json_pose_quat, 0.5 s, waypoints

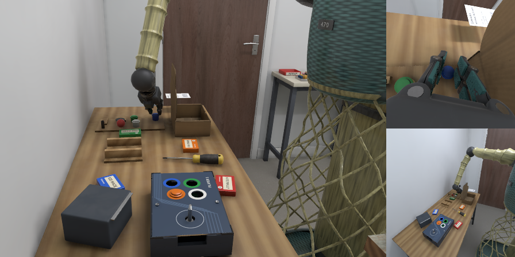R 593 -494 64, -35 -62 -70, -87 49 0, 28. Base. Camera 894 747 495, -33 -86 -38, -94 35 3
{"arm": {"position": [0.593, -0.494, 0.064], "rotation": [0.332, 0.467, -0.796, 0.195], "gripper": 0.028}, "base": [0.000, 0.000, 0.000]}

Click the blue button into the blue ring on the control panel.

{"arm": {"position": [0.593, -0.494, 0.062], "rotation": [0.330, 0.469, -0.796, 0.194], "gripper": 0.018}, "base": [0.000, 0.000, -0.001]}
